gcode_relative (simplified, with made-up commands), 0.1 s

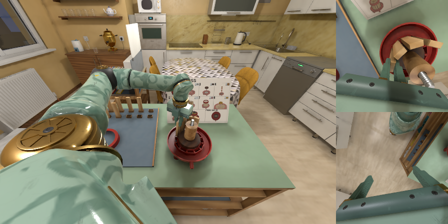R 390 -271 378, 0 0 -100, 0 100 0, 110. L 431 336 155, 0 0 -100, 31 -95 0, 11. Base. Head 50 40. Camera 132 65 563, 49 59 -64, 76 -64 0

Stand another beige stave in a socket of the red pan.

T2 G91 G1 X0.0 Y0.0 Z0.0 A0.0 B0.0 C0.0 S29.3
